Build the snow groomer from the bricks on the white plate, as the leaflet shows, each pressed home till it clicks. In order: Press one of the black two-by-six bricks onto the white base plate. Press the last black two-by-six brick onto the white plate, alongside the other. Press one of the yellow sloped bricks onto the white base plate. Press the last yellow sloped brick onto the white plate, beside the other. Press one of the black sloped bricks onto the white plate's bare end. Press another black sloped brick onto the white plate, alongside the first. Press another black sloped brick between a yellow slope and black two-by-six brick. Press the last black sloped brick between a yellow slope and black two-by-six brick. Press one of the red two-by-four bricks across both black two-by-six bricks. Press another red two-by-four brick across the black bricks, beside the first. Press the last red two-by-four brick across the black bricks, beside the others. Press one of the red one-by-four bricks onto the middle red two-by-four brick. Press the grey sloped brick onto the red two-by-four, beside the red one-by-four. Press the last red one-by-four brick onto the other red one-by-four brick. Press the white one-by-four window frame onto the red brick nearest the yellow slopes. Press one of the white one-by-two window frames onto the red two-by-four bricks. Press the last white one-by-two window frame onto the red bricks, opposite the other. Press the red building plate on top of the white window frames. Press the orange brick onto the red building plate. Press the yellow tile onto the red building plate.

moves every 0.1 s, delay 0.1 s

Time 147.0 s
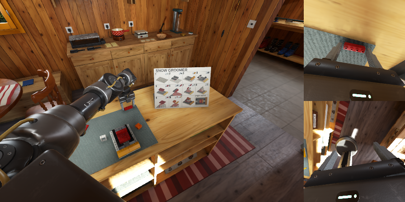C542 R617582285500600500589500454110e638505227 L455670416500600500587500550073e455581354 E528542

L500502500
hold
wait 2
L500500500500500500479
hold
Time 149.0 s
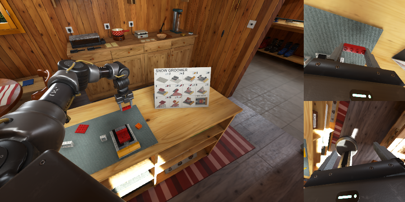C542 R617583285500600500589500454110e638505227 L455655398500600501586500550062e420563354 E528542

L499489427e455485485
L499496421e463491486
L499501424
L500502434
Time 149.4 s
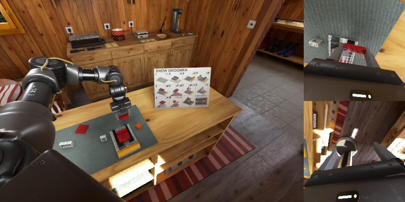C542 R617583285500600500589500454110e639505228 L456653370500600502586499550062e405560348 E528542

L500503451
L500503465
L499503480
hold
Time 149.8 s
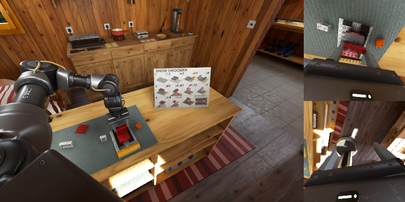C542 R617583285500600500589500454110e638505227 L456653356500600501586500550062e401561346 E528542

hold
hold
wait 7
L500501500
L500502500
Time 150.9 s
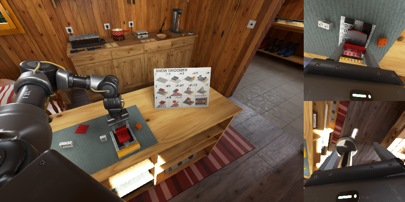C542 R617583285500600500589500454110e638505227 L456654355500600500586500550062e401561346 E528542

L500504500
L500506500
L500507500
L500508500
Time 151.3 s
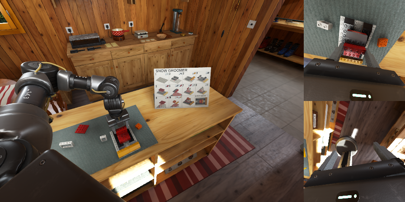C542 R617583285500600500589500454110e638505228 L456655356500600500586500550062e402562346 E528542

L500509500
L500509500
L500508500
hold
L500505500
L500502500
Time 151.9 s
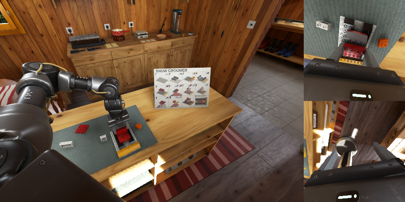C542 R617583285500600500589500454110e638505228 L456656356500600500586500550062e402563347 E528542

L500501500
hold
hold
L500501500500500500510
L500501500500500500509
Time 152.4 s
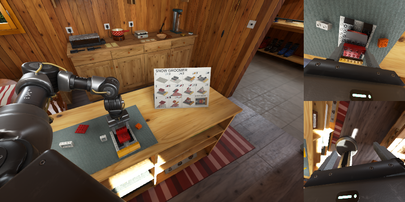C542 R617583285500600500589500454110e638505228 L456656356500600500586500550062e402563346 E528542

hold
hold
L500498499
L500492499
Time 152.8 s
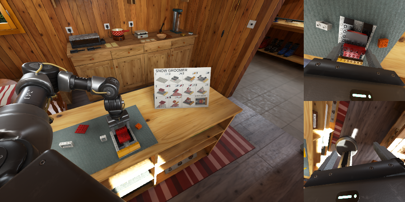C542 R617583285500600500589500454110e638505227 L456656355500600500586500550071e402563346 E528542

L500485500
L500483500e498486500
L499487500500499500500e499486500
L493492498500497500500e493487496
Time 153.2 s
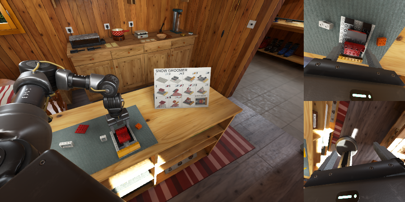C542 R617583285500600500589500454110e638505227 L456651355500600501586500550071e401558346 E528542

L484497497499493500500e486493493
L470500494499487500500
L458500491500481500500
L446500488500476500500
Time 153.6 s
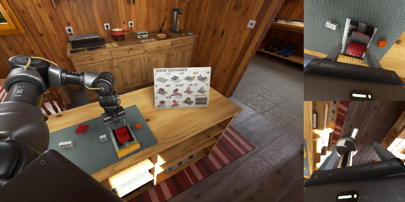C542 R617583285500600500589500454110e638505227 L446649353500600500578500563071e392557340 E528542

L438500486500472500500
L433500486500470500500
L433500486500469500500
L432500486500469500500
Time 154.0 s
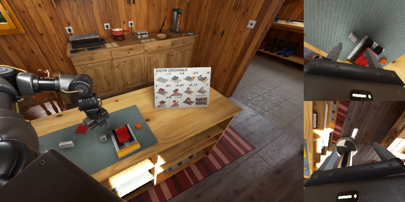C542 R617583285500600500589500454110e638505227 L425649349500600500553500585071e373558322 E528542

L432500485500469500500
L432500485500470501500
L434502486500470501500
L440511487500473500500
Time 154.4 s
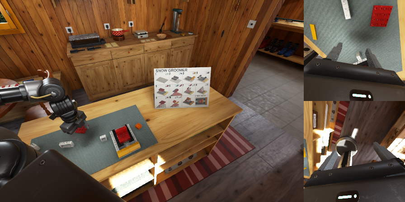C542 R617583285500600500589500454110e638505227 L396650342500600500510500600071e360560300 E528542

L450521490500477500500
L461525492500483501500
L474522495500488501500
L486513497
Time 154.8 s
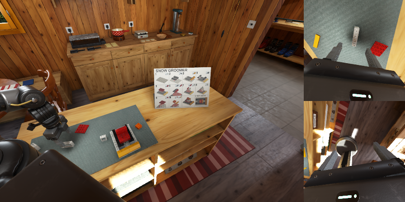C542 R617583285500600500589500454110e638505227 L382657339500600500487500599071e356560291 E528542

hold
hold
L501500500
hold
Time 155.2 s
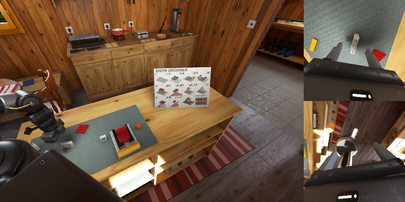C542 R617583285500600500589500454110e638505227 L379659338500600500483500599071e356560291 E528542

L500503500500500500460
L500507500500500500460
L500513500500500500460
L500517500500500500470
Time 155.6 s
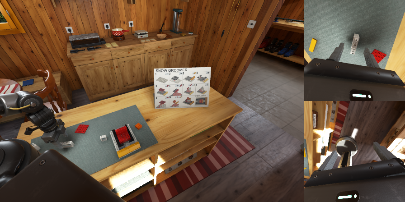C542 R617583285500600500589500454110e638505227 L379661338500600500483500599047e357560292 E528542

L500518500e503504507
L500517500e502504505
L500513500
L500508500
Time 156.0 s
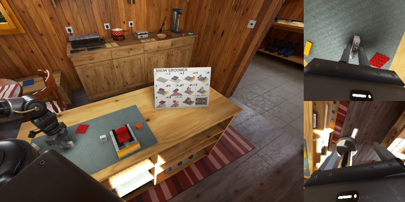C542 R617582285500600500589500454110e638505227 L379667338500600500483500599024e358561295 E528542

hold
L501501500
hold
hold
L500500500500500500483
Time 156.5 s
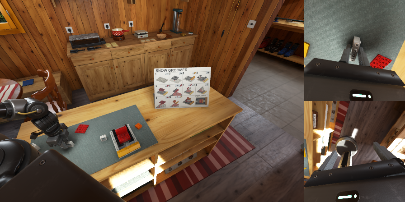C542 R617582285500600500589500454110e638505227 L379669338500600500483500599024e358561296 E528542

hold
hold
hold
hold
hold
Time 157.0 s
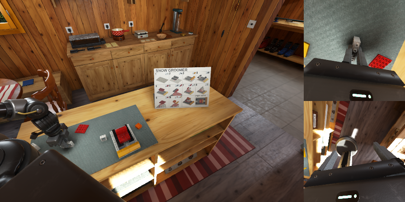C542 R617582285500600500589500454110e638505227 L379669338500600500483500599014e358561296 E528542

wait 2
L507493500500499500500
L517483501500498500500
L533464502500496500500
L546450503500494500500
L558448504500493500500
